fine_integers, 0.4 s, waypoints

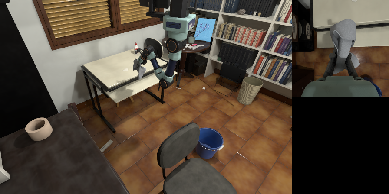R 385 -74 981, 58 -11 -81, -35 -93 -12, 7. Base. Camera -388 1108 1719, 40 -67 -62, -87 -50 -1
38504,-7357,98085,-29261,5889,-9708,702,0,0,0

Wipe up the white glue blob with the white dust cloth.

38502,-7385,94655,-29262,5941,-9709,435,-9,32,3
